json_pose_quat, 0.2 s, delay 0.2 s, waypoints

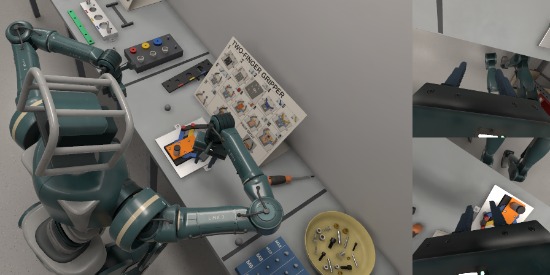R 362 -177 916, -17 4 -98, -44 89 12, 38. L 325 225 906, 0 0 -100, -26 -97 0, 65. Base. Camera -166 -463 1995, 47 27 -84, 65 -75 13
{"right": {"position": [0.362, -0.177, 0.916], "rotation": [0.079, 0.233, -0.968, -0.042], "gripper": 0.038}, "left": {"position": [0.325, 0.225, 0.906], "rotation": [0.001, 0.991, -0.131, 0.000], "gripper": 0.065}, "base": [0.000, 0.000, 0.000]}

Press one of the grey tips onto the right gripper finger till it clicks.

{"right": {"rotation": [0.079, 0.232, -0.969, -0.041]}, "left": {"rotation": [0.000, 0.991, -0.131, -0.001]}, "base": [0.000, -0.001, -0.121]}
